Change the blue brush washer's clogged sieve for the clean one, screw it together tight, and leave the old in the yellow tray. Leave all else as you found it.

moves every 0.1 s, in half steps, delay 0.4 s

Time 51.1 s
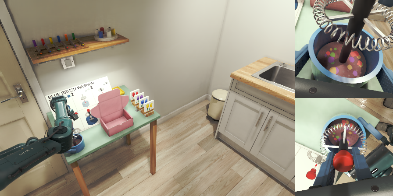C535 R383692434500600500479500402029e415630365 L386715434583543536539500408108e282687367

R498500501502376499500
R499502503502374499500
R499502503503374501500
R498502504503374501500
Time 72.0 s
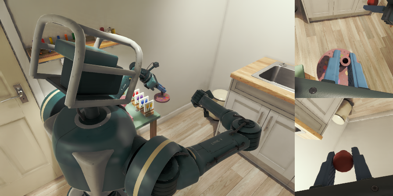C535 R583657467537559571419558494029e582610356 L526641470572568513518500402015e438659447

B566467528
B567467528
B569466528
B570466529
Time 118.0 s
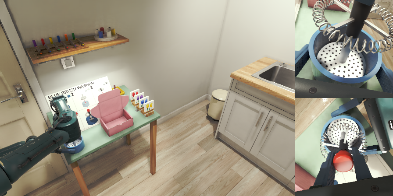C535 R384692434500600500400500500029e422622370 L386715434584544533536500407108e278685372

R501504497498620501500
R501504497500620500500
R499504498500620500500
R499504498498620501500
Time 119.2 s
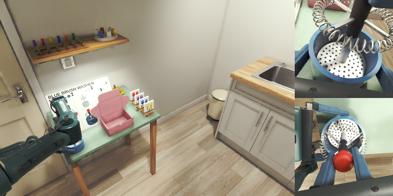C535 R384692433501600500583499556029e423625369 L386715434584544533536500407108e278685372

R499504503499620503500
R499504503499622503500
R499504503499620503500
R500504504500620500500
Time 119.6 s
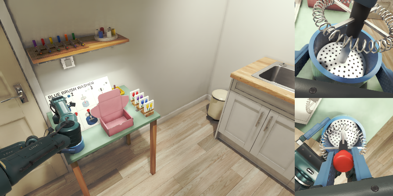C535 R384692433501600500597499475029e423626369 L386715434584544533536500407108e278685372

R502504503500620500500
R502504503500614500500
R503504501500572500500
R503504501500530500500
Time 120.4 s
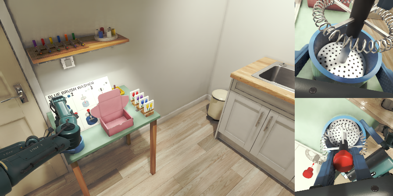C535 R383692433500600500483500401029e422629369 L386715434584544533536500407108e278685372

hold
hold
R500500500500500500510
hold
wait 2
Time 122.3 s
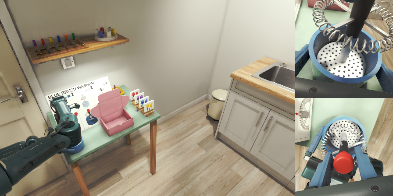C535 R384692433500600500597500477039e423626369 L386715434584544533536500407108e278685372

R500500500500374500500
R500500500500374500500
R498500501502374499500
R500500500502374499500
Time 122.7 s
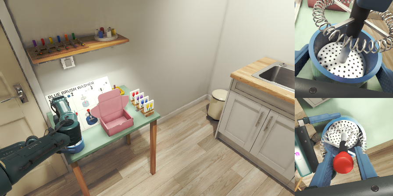C535 R384692433500600500579500562039e423624369 L386715434584544533536500407108e278685372

R500500500500374500500
R500500500500376500500
R500500500500374500500
R500500500502376499500
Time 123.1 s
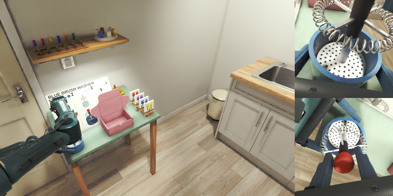C535 R384692433500600500500500600039e423623370 L386715434584544533536500407108e278685372

R500500500502374499500
R500500500500378500480
R501500502500414500500
R501500502500462500500
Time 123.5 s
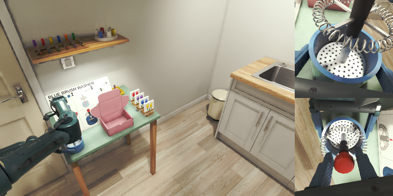C535 R384692433500600500422500562039e423622370 L386715434584544533536500407108e278685372

R500500500
R500500500500504500500
R500502500500542500500
R500502500500588500500
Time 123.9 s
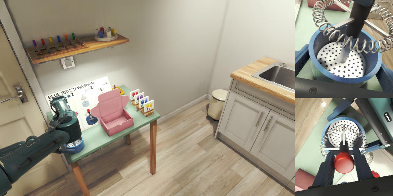C535 R384692433500600500400500496029e423621370 L386715434584544533536500407108e278685372

R500502500498616501500
R500502500498624501500
R500502500498626501500
R500502500498626501500
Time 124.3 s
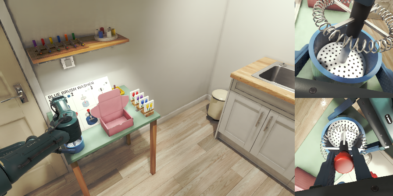C535 R384692433500600500401500515029e423622370 L386715434584544533536500407108e278685372

R500502500498626501500
R500502500498626501500
R500502500498628501500
R500504500498626501500
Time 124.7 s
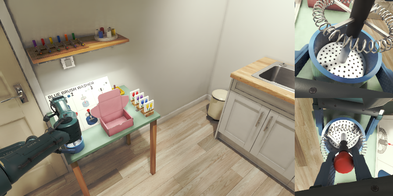C535 R384692433500600500449500586029e423622370 L386715434584544533536500407108e278685372

R500504500498624501500
R500504500498624501500
R500504500497626502500
R500504500498626504500e499514498
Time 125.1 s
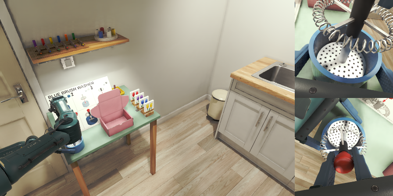C535 R384692433500600501535499594029e423623370 L386715434584544533536500407108e278685372

R500504500499626503500
R500504500499626503500
R500504500499626503500
R500504500499626503500
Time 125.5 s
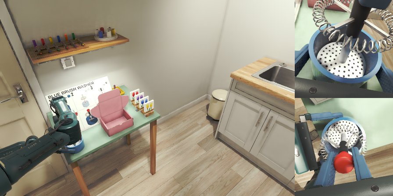C535 R384692433501600500595499531029e423624370 L386715434584544533536500407108e278685372

R500504500499626503500
R500504500499626503500
R500504500499626503500
R500504500499622503500e500518496
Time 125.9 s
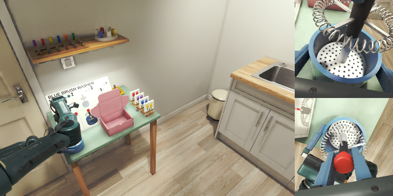C535 R384692433501600500584499445029e423626369 L386715434584544533536500407108e278685372

R502504499500586500500
R502504499500540500500
hold
hold
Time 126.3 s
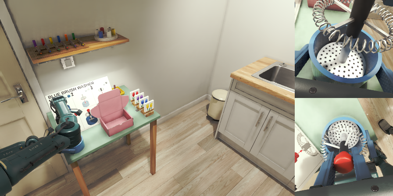C535 R384692433500600500510500400029e422628369 L386715434584544533536500407108e278685372

R500500500500500500500
hold
hold
hold
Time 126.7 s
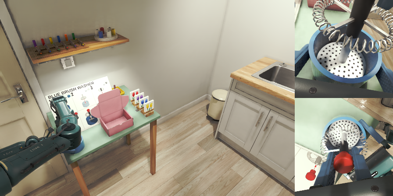C535 R384692433500600500481500402029e422629369 L386715434584544533536500407108e278685372

R500500500500500500510
hold
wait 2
R500500500500498500500
R500500500500466500500
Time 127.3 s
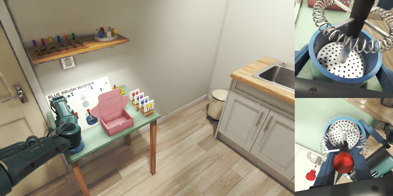C535 R384692433500600500481500402038e422629369 L386715434584544533536500407108e278685372

R501500502500420500500
R501502502500386500500
R500502500500376500500
R500500500502374499500
R500498500502374499500
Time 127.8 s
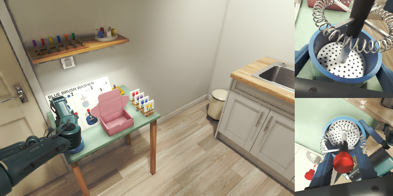C535 R384692433500600500497500400039e422628369 L386715434584544533536500407108e278685372

R500500500500376500500
R500500500500374500500
R500500500503374501500
R500500500503374501500
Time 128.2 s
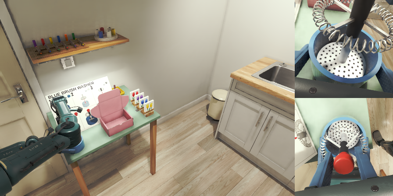C535 R384692433500600500575500434039e423626369 L386715434584544533536500407108e278685372

R501500502500376500500
R501500502499376498500
R500500500502374499500
R499500498503374501500
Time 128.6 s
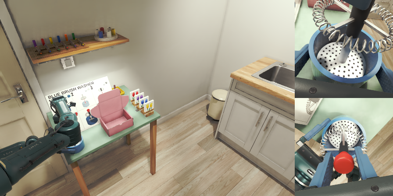C535 R384692433500600500598500518039e423625369 L386715434584544533536500407108e278685372

R500500500500374500500
R501500502500374500500
R501500502502374499500
R500500500502374499500
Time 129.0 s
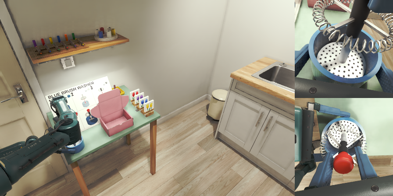C535 R384692433500600500547500588039e423624369 L386715434584544533536500407108e278685372

R499500498500376500500
R500500500500376500500
R500500500502374499500
R500500500502374499480
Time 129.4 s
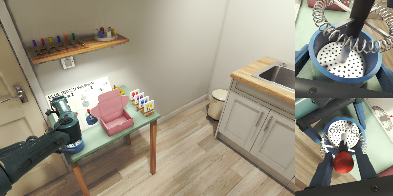C535 R384692433500600500461500592039e423622370 L386715434584544533536500407108e278685372

R500500500500404500500
R501500502500454500500
hold
hold
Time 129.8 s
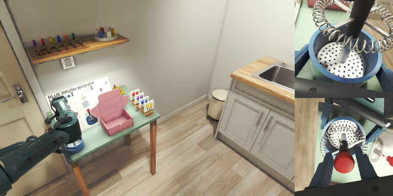C535 R384692433500600500404500527038e423622370 L386715434584544533536500407108e278685372

R500502500500532500500
R500502500500580500500
R500502500498614501500
R500502500498624501500
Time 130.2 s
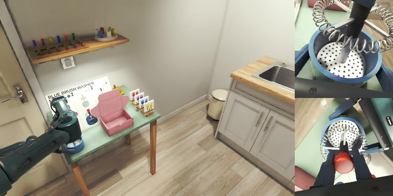C535 R384692433500600500400500495029e423622370 L386715434584544533536500407108e278685372

R500502500498626501500
R500502500498626501500
R500502500498626501500
R500504500498626501500
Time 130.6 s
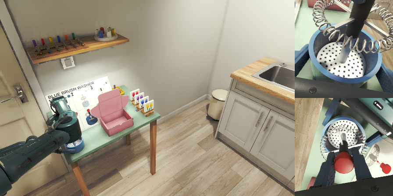C535 R384692433500600500414500551029e423622370 L386715434584544533536500407108e278685372

R500504500498626501500
R500504500498626501500
R500504500498626501500
R500504500497624502500
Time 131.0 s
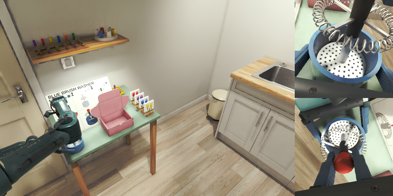C535 R384692433500600500486500599029e423623370 L386715434584544533536500407108e278685372

R500504500497624502500
R500504500497626502500
R500504500498628501500e500514496
R500504500499628503500
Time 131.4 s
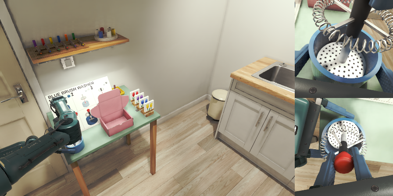C535 R384692433501600501569499572029e423624370 L386715434584544533536500407108e278685372

R500504500499626503500
R500504500499624503500
R500504500499626503500
R500504500499626503500
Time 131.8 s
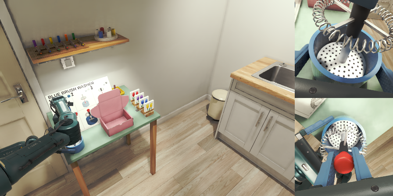C535 R384692433501600500600499491029e423626369 L386715434584544533536500407108e278685372

R500504500499626503500
R500504500500624500500
R500504500500596500500
R500504500500548500500
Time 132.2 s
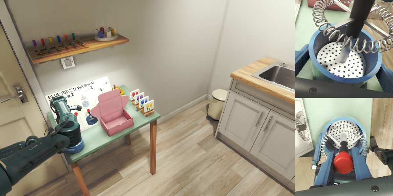C535 R384692433500600500555500417029e422627369 L386715434584544533536500407108e278685372

hold
hold
R500500500500500500500
hold
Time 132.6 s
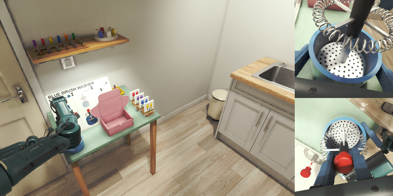C535 R384692433500600500484500401029e422628369 L386715434584544533536500407108e278685372

hold
hold
hold
R500500500500500500510
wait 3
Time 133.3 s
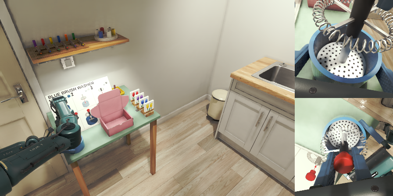C535 R384692433500600500482500402029e423628369 L386715434584544533536500407108e278685372

R500500500500476500500
R500502500500430500500
R500502500500392500500
R500500500500376500500
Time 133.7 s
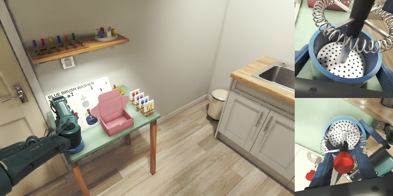C535 R384692433500600500482500402039e423628369 L386715434584544533536500407108e278685372

R501498502502374499500
R501500502503374501500
R500500500500374500500
R500500500500372500500
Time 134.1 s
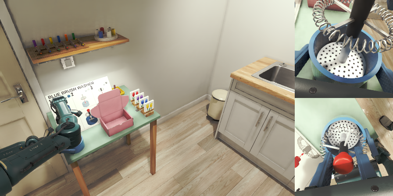C535 R384692433500600500545500411039e423627369 L386715434584544533536500407108e278685372

R498500501502374499500
R500500500502374499500
R500500500500376500500
R500500500500374500500
